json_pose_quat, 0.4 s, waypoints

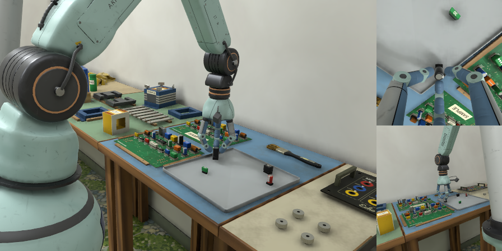R 430 117 42, 0 0 -100, -40 92 0, 24, tips 0 -20 146, 17 10 146, -17 10 146. Base. Camera -108 -641 411, 48 82 -31, 87 -49 3
{"arm": {"position": [0.430, 0.117, 0.042], "rotation": [0.002, -0.204, 0.979, -0.001], "gripper": 0.024, "thumb": [0.000, -0.020, 0.146], "index": [0.017, 0.010, 0.146], "middle": [-0.017, 0.010, 0.146]}, "base": [0.000, 0.000, 0.000]}

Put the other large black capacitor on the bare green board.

{"arm": {"position": [0.430, 0.117, 0.040], "gripper": 0.015, "thumb": [0.000, -0.016, 0.146], "index": [0.013, 0.008, 0.146], "middle": [-0.013, 0.008, 0.146]}}
